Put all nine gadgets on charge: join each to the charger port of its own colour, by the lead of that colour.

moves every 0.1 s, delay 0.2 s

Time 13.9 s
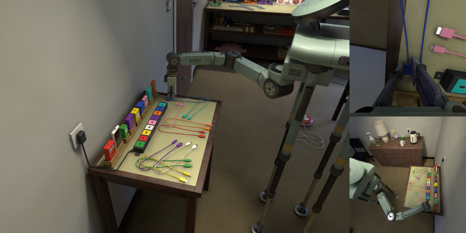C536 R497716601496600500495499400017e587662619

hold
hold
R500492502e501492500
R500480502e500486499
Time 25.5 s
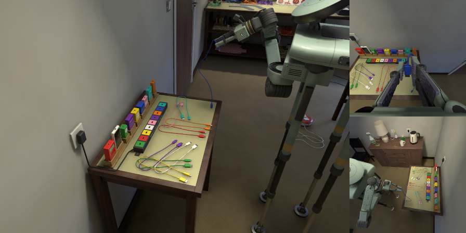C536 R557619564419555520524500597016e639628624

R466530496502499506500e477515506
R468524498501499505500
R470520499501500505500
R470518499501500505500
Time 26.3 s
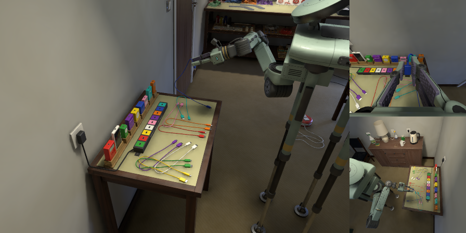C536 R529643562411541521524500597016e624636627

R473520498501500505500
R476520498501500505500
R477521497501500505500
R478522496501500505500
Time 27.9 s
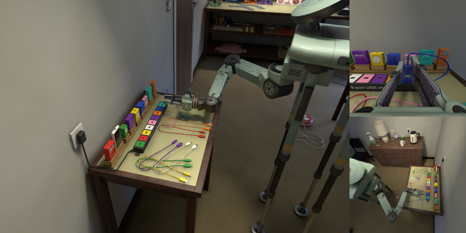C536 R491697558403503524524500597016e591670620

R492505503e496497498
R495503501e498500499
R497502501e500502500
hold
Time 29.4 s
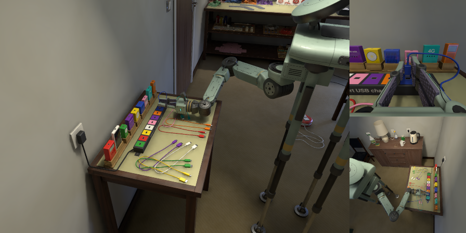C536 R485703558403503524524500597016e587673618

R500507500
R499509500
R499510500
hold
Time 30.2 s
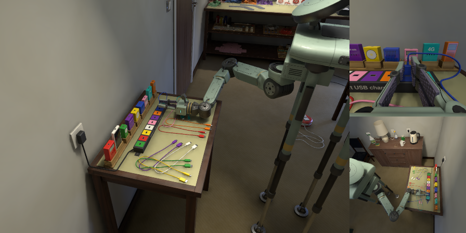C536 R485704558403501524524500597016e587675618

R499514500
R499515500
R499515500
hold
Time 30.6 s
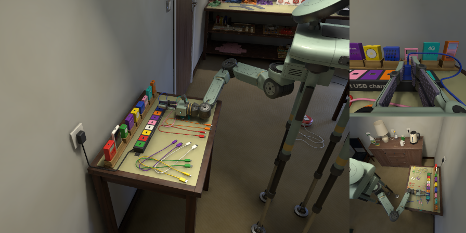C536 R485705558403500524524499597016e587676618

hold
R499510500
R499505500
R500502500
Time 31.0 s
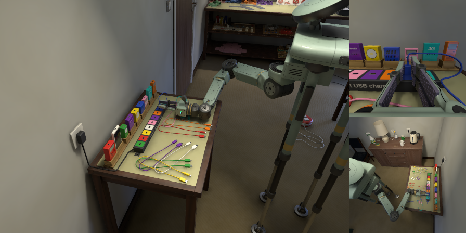C536 R485706558403499524524499597016e587677618

R500499500
hold
R500499500
hold
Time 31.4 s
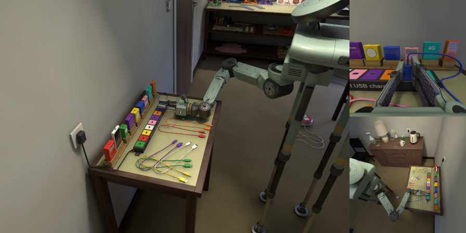C536 R485705558403503524524499597016e587675618

hold
R500500500
R500501500499500500510
R500501500500500500509
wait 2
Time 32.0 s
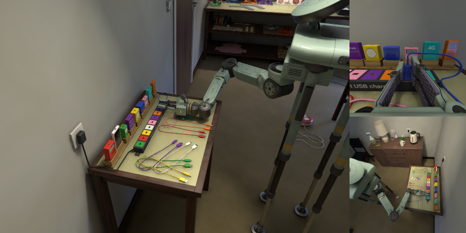C536 R485705558403503524524500597017e587675618

R502499500
R511494497
R520488495499500499535
R525482493499499497500
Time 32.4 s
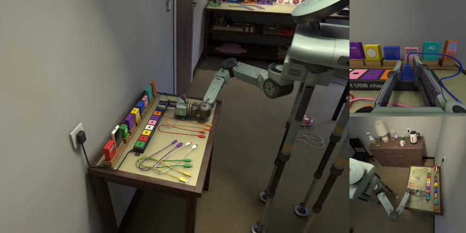C536 R486705558403503524524499597025e587675618

R525478493500499494500
R521480494499498488500e510469507
R517484495499497484500
R516488495499497482500
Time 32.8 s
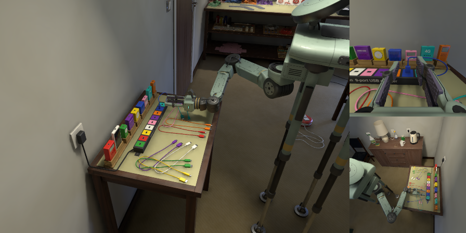C536 R497697556403510522522498597045e592670621

R516491496499497482500
R515492495499496482500
R515493496498497482500
R517494497498497482500
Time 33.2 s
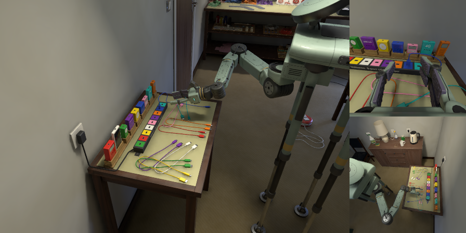C536 R504692554408536518517494598060e597654623

R517495499499497482500
R517496501499497482500
R516496504498497482500
R515496505498497482500e512493501
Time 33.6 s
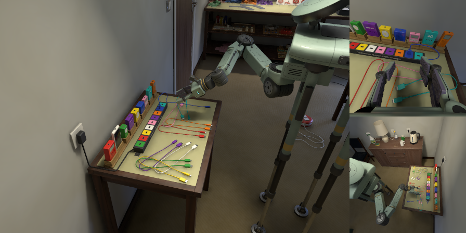C536 R511689553421560513510492599060e603641623

R515496506498497482500e507504503
R515497507499497482500e503503502
R515497509499497482500
R515496509499497482500
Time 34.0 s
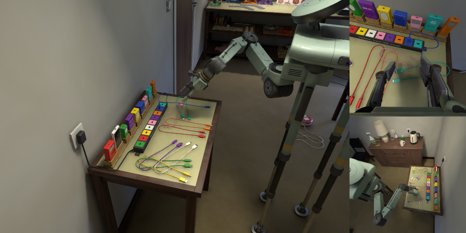C536 R518687556439579508503492600060e608637623

R515496509499497482500
R515497509499497482500
R516497510499497482500e496495497
R516497510499497482500e496494497
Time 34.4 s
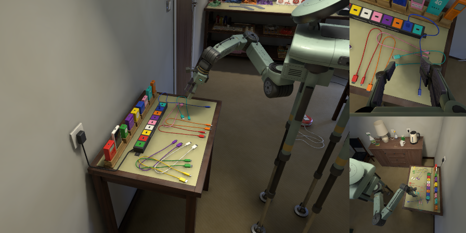C536 R525685560463593505496493600060e609635623

R517498510499497482500e495496497
R518501510499497483500e495499498
R517505509499497485500e495501499
R514510507499498488500e497504501
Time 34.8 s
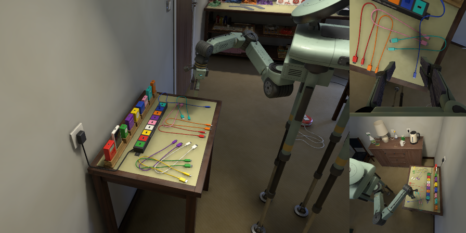C536 R532684564489599502489497599060e607634622

R512513505500499492500e500505502
R508513503e503505503
R505511502500500499500
R502506500
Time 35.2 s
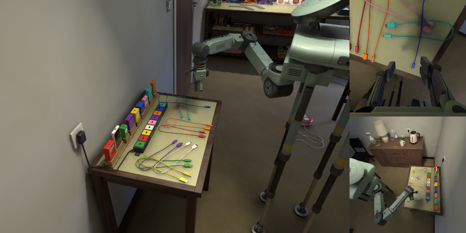C536 R538689567504600501486500599060e606635622

R501502500
R500500500
hold
R500501501500500500462
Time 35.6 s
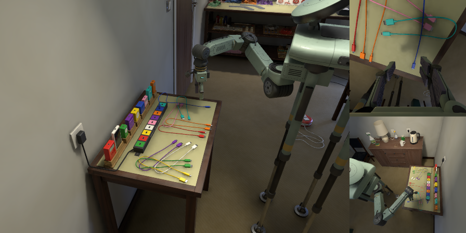C536 R539691567504600501486500599060e607637623

R505509504500502500500
R510519508500505500500
R515527512500508500500e519510508
R517531514500509500500e523511509
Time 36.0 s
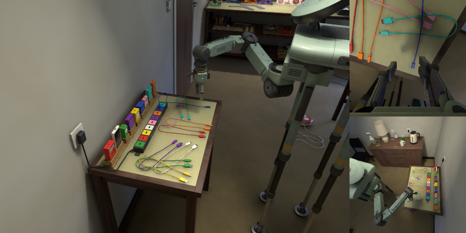C536 R541694569504600501488500599050e608637623

R516532514500509500500e522513509
R513529512500508500500e518512507
R509525508500505500500e511510504
R505521504500503500500
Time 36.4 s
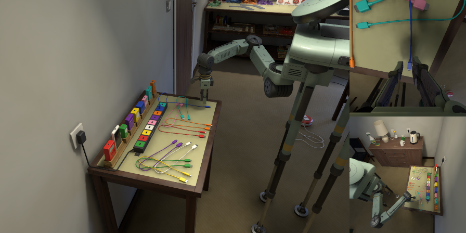C536 R547707575504600500502500600022e616643627

R502516501
R500510500
R499505500
hold
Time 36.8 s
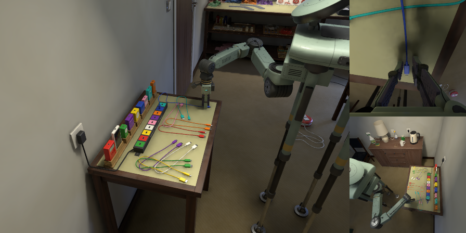C536 R549716576504600500506500600022e619647629

R499503500500500500478
hold
hold
hold
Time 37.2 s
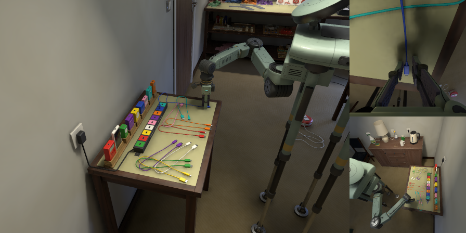C536 R549716576504600501506499600019e619647629

hold
hold
hold
hold
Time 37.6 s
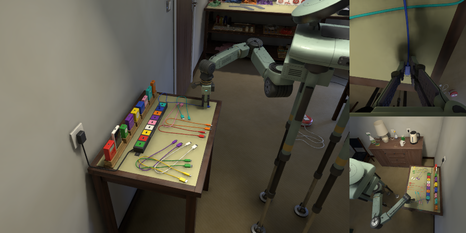C536 R549716577504600501506499600012e619647629

R499490498499500502500
R497477497500500505500
R489467494502500510500e505484497
R480463490503501515500e503481496
R472469487503501516500e495486496
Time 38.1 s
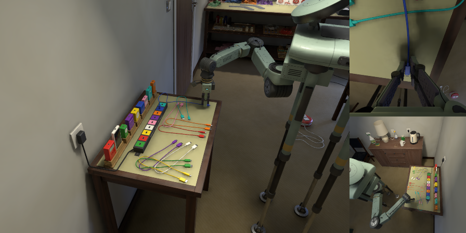C536 R548711576500600501506499600012e621646629

R467477484503501517500e488491496
R465481483503501518500e485493495
R465481483503501518500e485493495
R466481484503501518500e484493494
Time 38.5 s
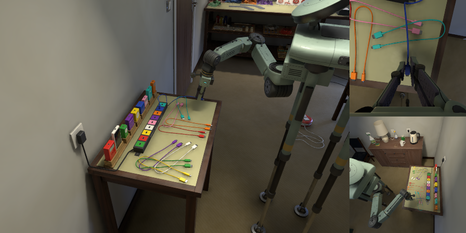C536 R537698570476597505508497600012e619639627

R467482484503501518500e484493494
R467483484503501519500e484494494
R468483485503501518500
R469483485503501518500
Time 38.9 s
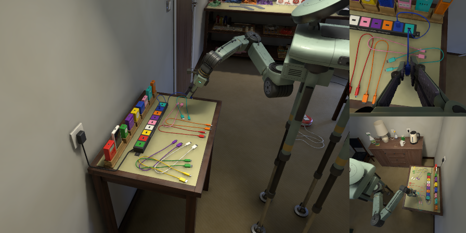C536 R522689563452587510511495599012e611636624

R469483485503501518500
R469483485503502518500
R468482485503502518500
R468483485504501518500
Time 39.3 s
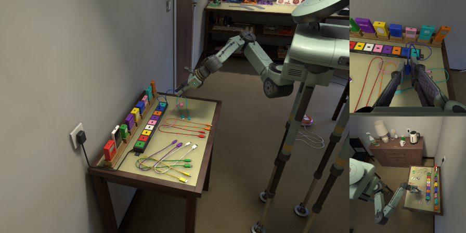C536 R508682555430570514514494599012e603634620

R467484486504501518500
R465488488503501518500
R461493490503501518500
R460503494504501518500
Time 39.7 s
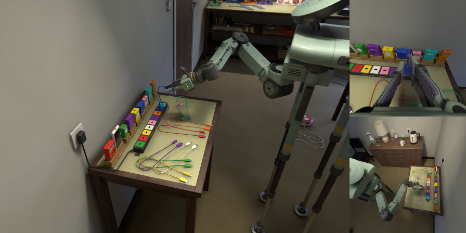C536 R494674548414548519518494598012e591635615

R460511499504502518500
R462519505503502517500e476530490
R465524508503501516500e480532491
R471524509503500512500
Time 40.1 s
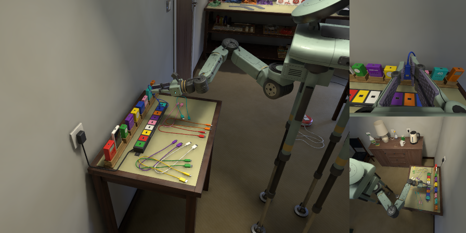C536 R476674545405522522522495598012e578643609

R477522508502500507500
R484516506
R489512505
R493508503
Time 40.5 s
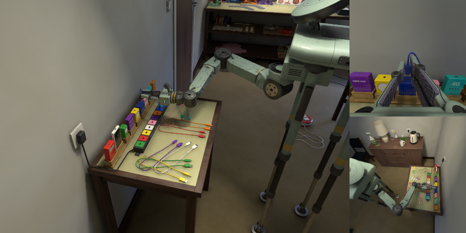C536 R463683548403503523523496597012e571655605

R495505502
R497503502
hold
hold
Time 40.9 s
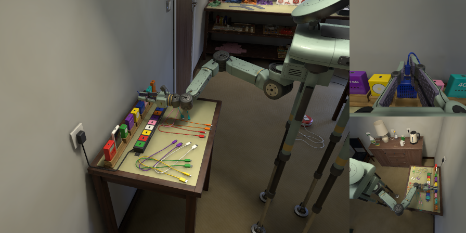C536 R459687549403503523523496597012e569658604

hold
hold
R500504500
R500507501
R500507501500500501500
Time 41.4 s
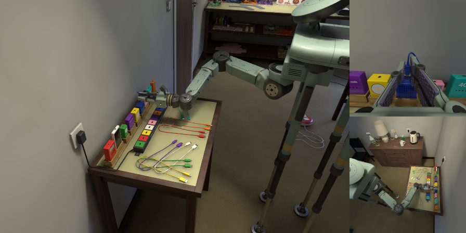C536 R459687549403503523523496597012e570658604

R500506501
R500505500
R500507500
R499509500
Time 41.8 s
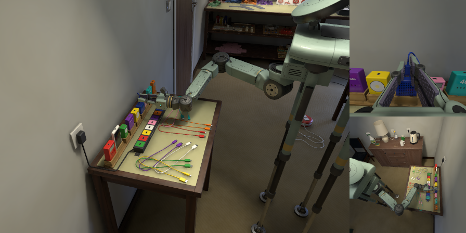C536 R459690550403502523523496597012e569660604

R499511500
hold
hold
hold
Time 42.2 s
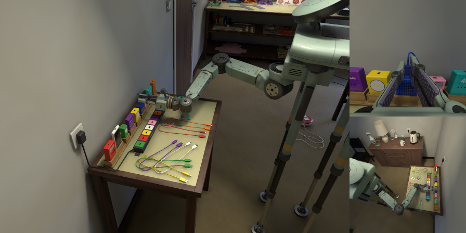C536 R459691549403501523523496597012e569662604

R499511501
R499513501
R499515501
R499516501
R500513501
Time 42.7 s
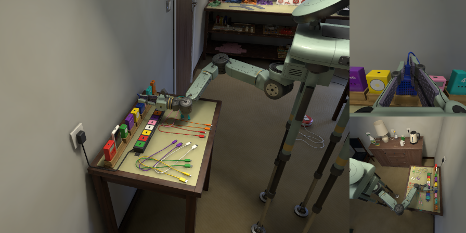C536 R459692549403500523523496597012e569662604

hold
hold
R499509500
R499505500
R499500500
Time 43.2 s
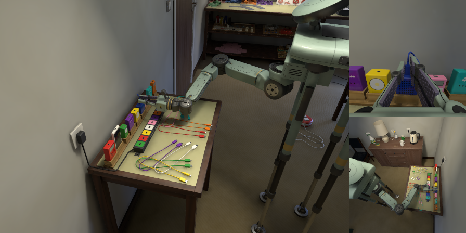C536 R459692549403499523523497597012e569663603

R500496500
hold
R500496500
hold
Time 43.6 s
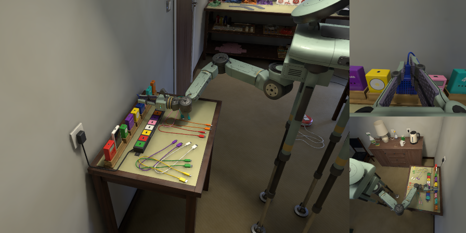C536 R458691549403503523523496597012e569662604

hold
R500502500
R500505500500500500510
R500504499500500500509
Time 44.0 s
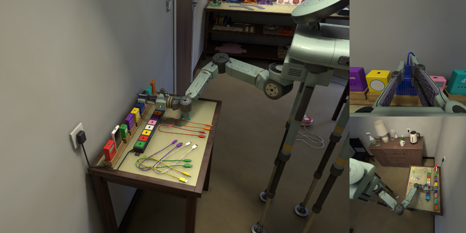C536 R458691549403503523523496597012e569661604

hold
hold
R502500500e501496501
R512497498e504494504
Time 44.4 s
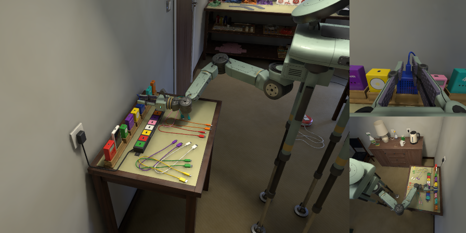C536 R458692549403503523523496597021e569662603

R523493494499501500523e507493507
R530489492497502498500
R532487491495504496500
R528487493492507493500
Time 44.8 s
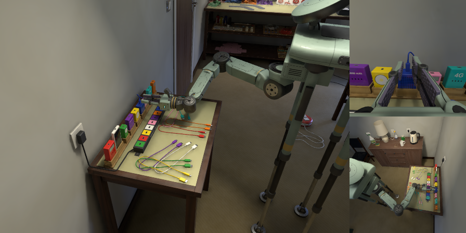C536 R465690547403504524524497597023e570660605

R522489495489509491500
R518490495488510490500
R517491495487510490500
R518492496487510490500
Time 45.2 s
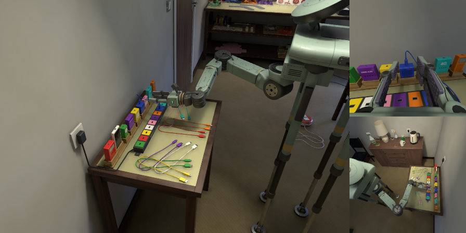C536 R477685545407518532534507594044e572657606

R518494498488509490500
R518496499488509490500
R518497500487510490500
R518500502487510490500e497500497
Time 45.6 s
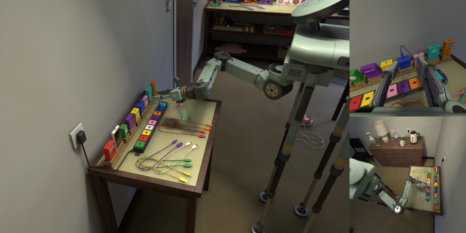C536 R485681544417539540549517586044e569658604

R518503503488510490500e500488499
R517504504488509490500e504478501
R516506505487510490500e507476503
R516507506488510490500e509478505
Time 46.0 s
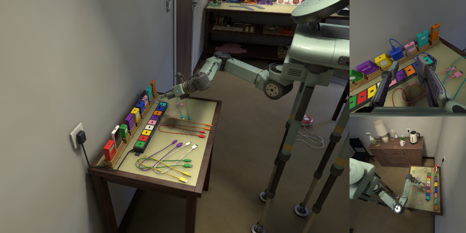C536 R493682545431559542564523573044e568657603

R516507506488509489500e510477504
R515507506487509490500e512478505
R516508506487509490500e512487507
R516509506487509490500e512490507
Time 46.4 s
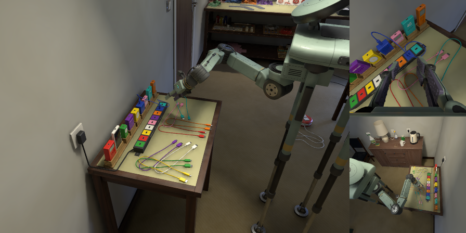C536 R500685548447576538577525559044e572647604

R515508506488510490500e511494508
R516508506488509489500e508504508
R516508506487509489500e508511510
R516508506487509490500
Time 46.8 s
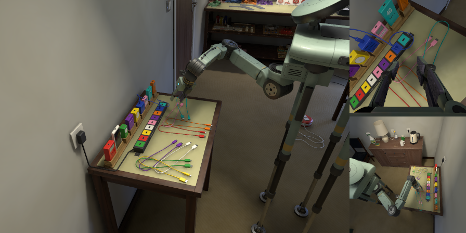C536 R507688550465589529588522542044e577642608

R517509507488510490500e512506511
R518510506488509490500e515498510
R518511505488509490500e513505510
R515513504488509490500e510515510
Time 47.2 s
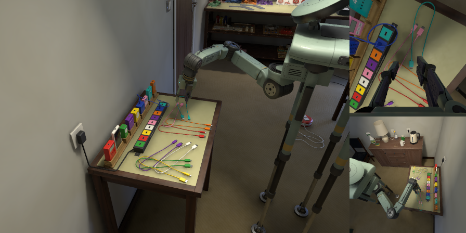C536 R515692553483597515596513525044e581646612

R513516502489508491500
R511517499492506493500
R508517498495504496500
R504515497498502498500
